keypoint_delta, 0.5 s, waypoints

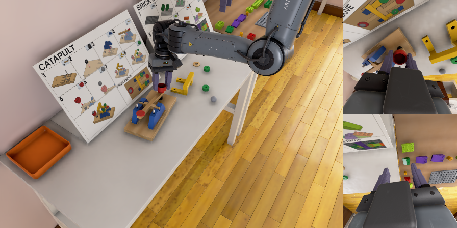R 261 644 1296, 0 100 0, 49 0 87, 60. L -33 706 794, -8 98 -19, 93 14 33, 37. Base. Camera 782, 0 73 68, 100 -1 0

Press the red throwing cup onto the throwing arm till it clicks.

R500500500 L500504500517502506483496494
